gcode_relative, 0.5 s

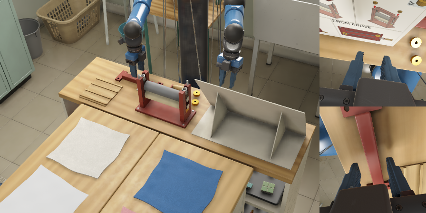R 415 -210 70, 1 0 -100, 92 -39 1, 48. L 559 201 143, 20 -8 -98, -38 -93 0, 33. Base. Camera 1963 204 1342, -71 -15 -69, -14 99 -7

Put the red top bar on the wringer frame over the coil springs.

T1 G91 G1 X-0.8 Y-0.9 Z-11.6 A0.3 B0.0 C0.8 S47.7
